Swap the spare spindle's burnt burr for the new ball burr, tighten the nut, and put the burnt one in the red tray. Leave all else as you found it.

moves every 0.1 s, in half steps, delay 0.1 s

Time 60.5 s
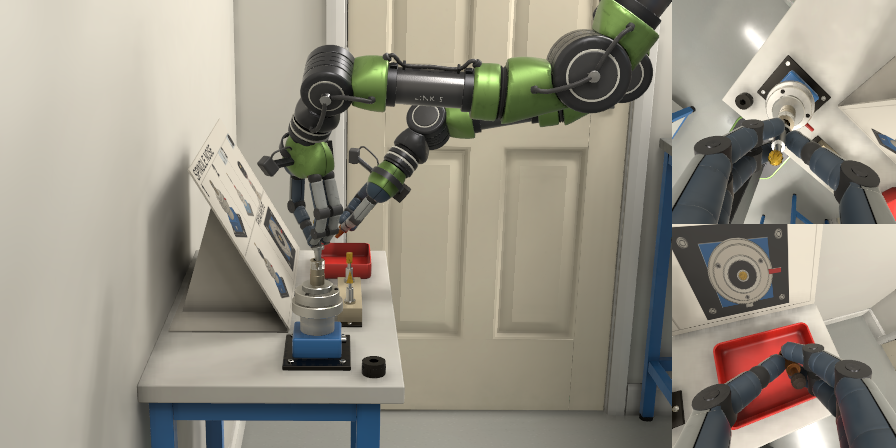C517 R509638707444577530525481595000t500493645i512507646m488510647e627565695 L495613606510599492441512580001t500510645i512492647m488491647e586551590

L501522498
L501516498
hold
hold
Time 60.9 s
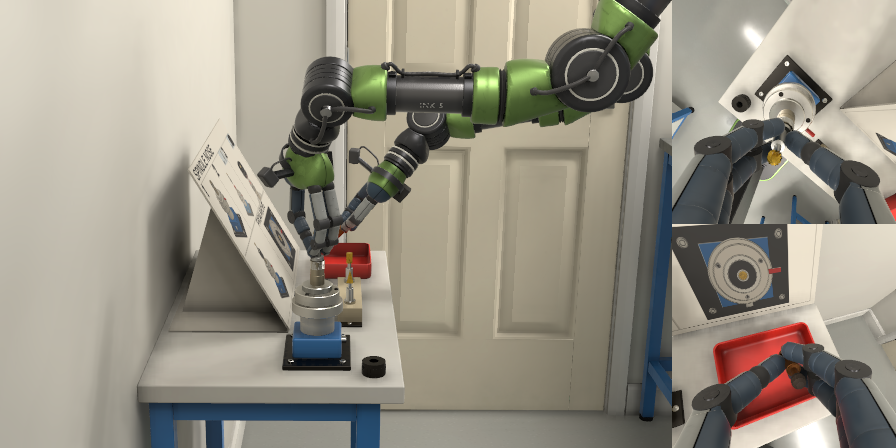C517 R509638707444577530525481595000t500493645i512507646m488510647e627565695 L495617606510599492441512580001t500510645i512492647m488491647e586551590

hold
Lt500499499i500500499m500502499
Lt500508500i500492500m500493500
Lt500517501i500482501m500483500
L503496500t500519501i500480501m500480500
L503486500t500514500
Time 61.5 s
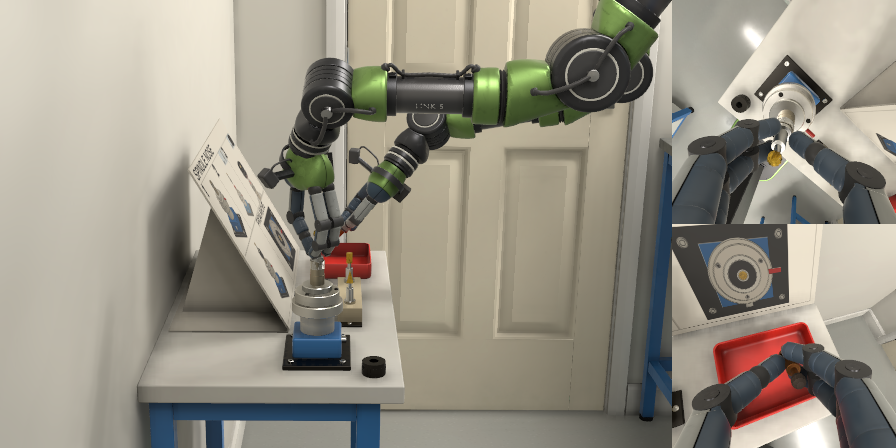C517 R509638707444577530525481595000t500493645i512507646m488510647e627565695 L495618606510599492441512580007t500513645i512489646m488489647e586551590

L503470500
L503452500
L504440498
L504436498497500497500
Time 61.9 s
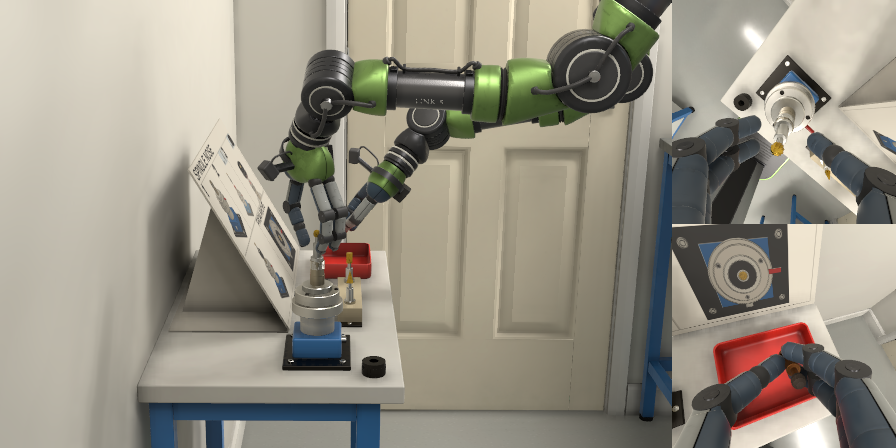C517 R509638707444577530525481595000t500493645i512507646m488510647e627565695 L495615606509599492441512580041t500530645i512471647m488471647e587551590

L507438495492502494500
L511442493483504489500
L516446490479508485500
L523458485476510485500
